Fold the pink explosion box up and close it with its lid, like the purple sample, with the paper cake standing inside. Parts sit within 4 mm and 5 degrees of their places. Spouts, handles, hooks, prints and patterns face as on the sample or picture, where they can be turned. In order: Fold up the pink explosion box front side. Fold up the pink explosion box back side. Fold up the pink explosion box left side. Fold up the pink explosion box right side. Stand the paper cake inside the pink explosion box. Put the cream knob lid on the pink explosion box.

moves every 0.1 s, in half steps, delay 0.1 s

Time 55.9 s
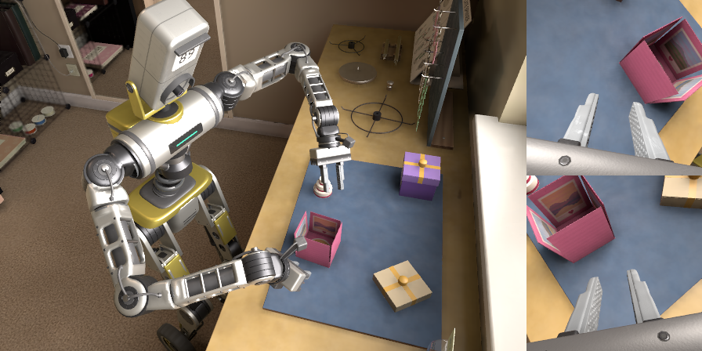C544 R514738407545576546571500429030e420717379 L541737476510581443408485463037e518684577

L493496539516466507500
L493496539516466507500
L493496539516466507500
L493498539516466507500
L492504538516466507500
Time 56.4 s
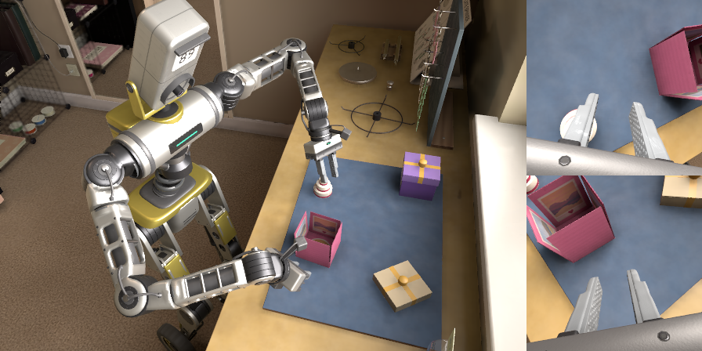C544 R514738407545577546571500429030e420717379 L539736487520590460426487434037e515682580

L492512535516466507500
L491522530516466507500
L493528529516466507500
L493530526516466507500
L494528525515470506500
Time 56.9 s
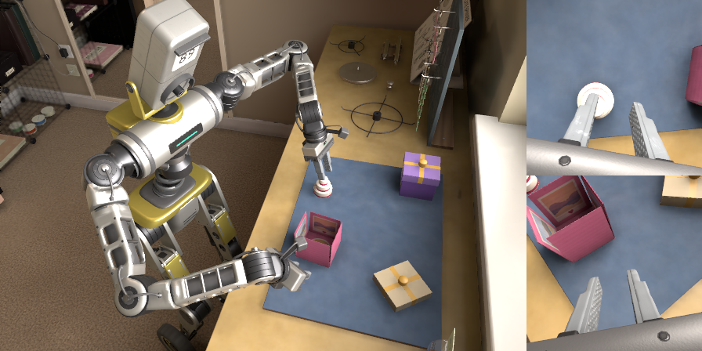C544 R514738407545577546571500429030e420717379 L537741496523595481452495413037e517683578

L495520519511478504500
L496512511508486504500
L498506504504492502500
R500500500
hold
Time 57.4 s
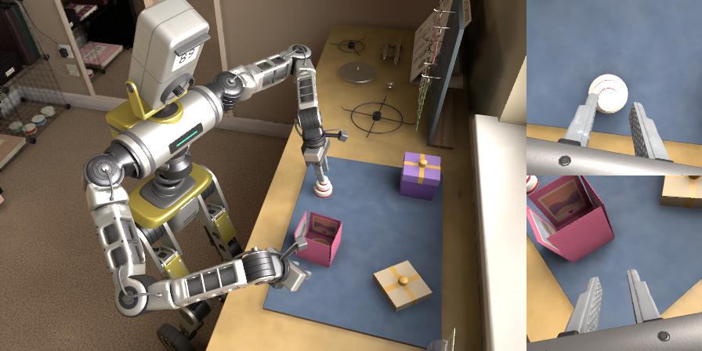C544 R514738407545577546571500429030e420717379 L536745499522597492466500406037e519686575

L500500500
hold
L503504503
L505510503
L507512505
L507514505
L505516503
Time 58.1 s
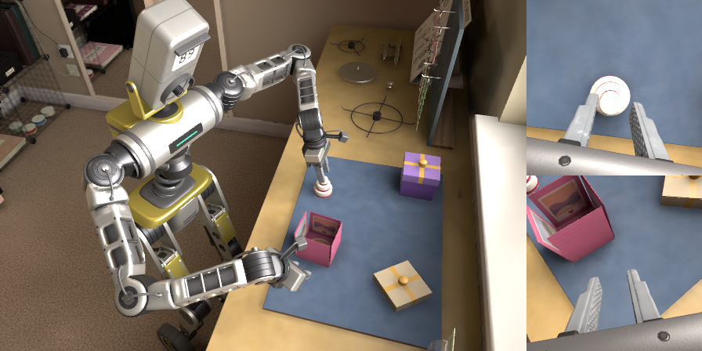C544 R514738407545577546571500429030e420717379 L537747500522597492466500406037e519686576

L501518502
L500520500
L500522500
L500518500
L500510500
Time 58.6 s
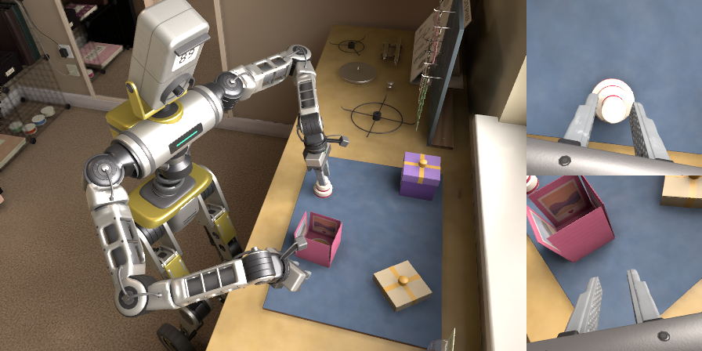C544 R514738407545577546571500429030e420717379 L538752501522597492466500406037e519686576

hold
hold
L500500500500500500497
hold
L500500500500500500497
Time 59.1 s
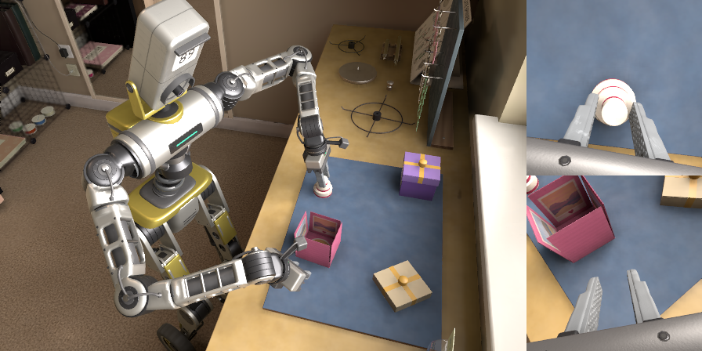C544 R514738407545577546571500429030e420717379 L538753501522597492466500406034e519687576

hold
L500500500500500500497
hold
L500500500500500500497
hold
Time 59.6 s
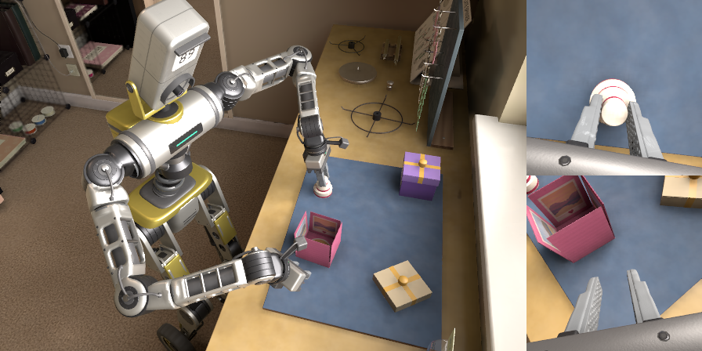C544 R514738407545577546571500429030e420717379 L538753501522597492466500406028e519687576

L500500500500500500497
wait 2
L500490500
L500478500
L500462500
L500452500
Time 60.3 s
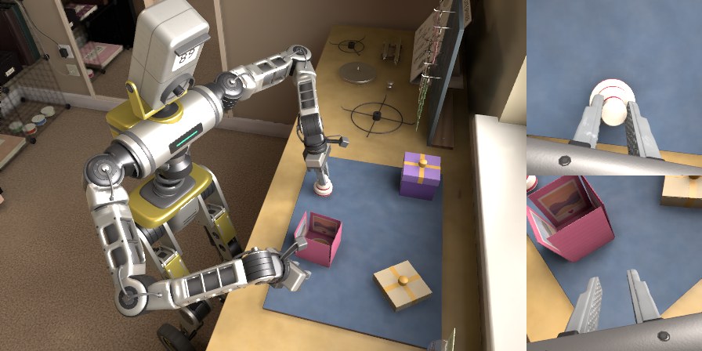C544 R514738407545577546571500429030e420717379 L538751501522597492466500406026e519686576

L500458500
L500472500
L500486500
hold
L500500500
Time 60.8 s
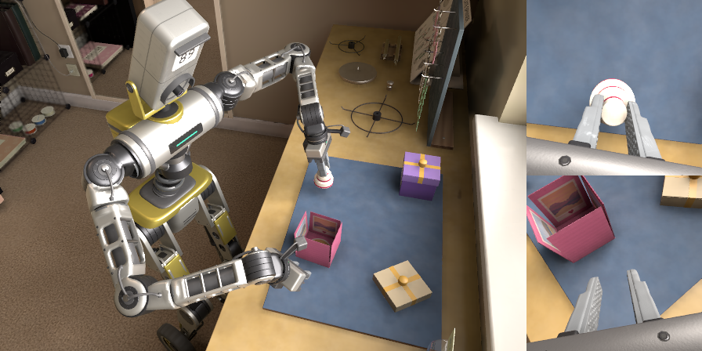C544 R514738407545577546571500429030e420717379 L538742501522597492466500406026e518684577

hold
L502498499
L499486493500502500500
L499470486500504500500
L496446473500506500500
L494428461500508500500
L493428444500512500500e543504442
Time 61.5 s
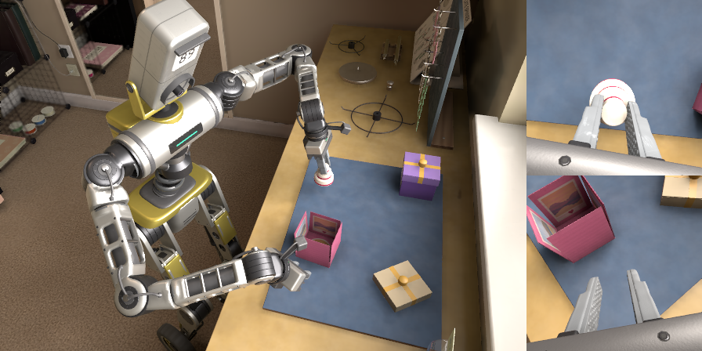C544 R514738408545577546571500429030e420717379 L537735497522597491463500407026e520685574

L489444429500512500500
L488468412500512500500
L487488400500512500500
L484498394500510500500
L483500393500510500500
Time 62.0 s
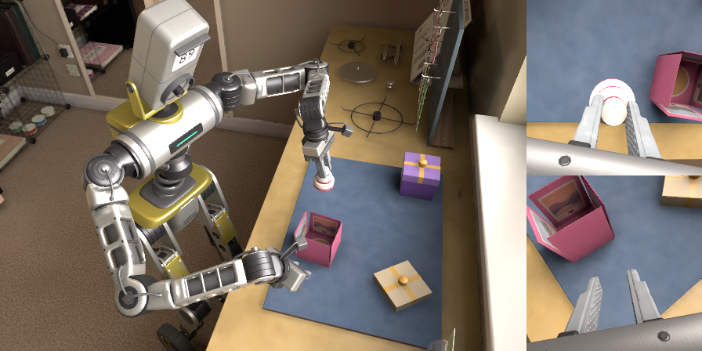C544 R514738407545577546571500429030e420717379 L535723477521597489453500412026e533688552

L485500392500512500500
L484502394500512500500
L485502404499510498500e503498411
L489508422499508498500e498498430
L494526451497506500500e497506464
